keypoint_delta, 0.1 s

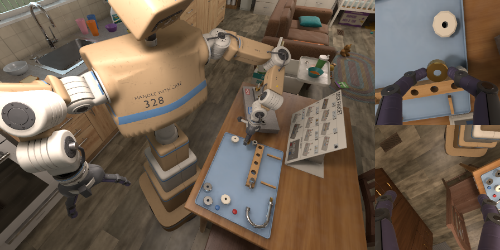R -247 499 172, 0 100 0, 83 0 56, 126, tips 0 -74 146, 0 74 147. L 315 821 590, 0 100 0, 58 0 82, 29, tips 0 23 145, 0 -23 146. Base. Camera 1663, -2 76 65, 100 2 0

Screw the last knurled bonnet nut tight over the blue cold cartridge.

R500500500t500500500i500500500 L533488532481501493520501508t500483494i500525491 B500500500
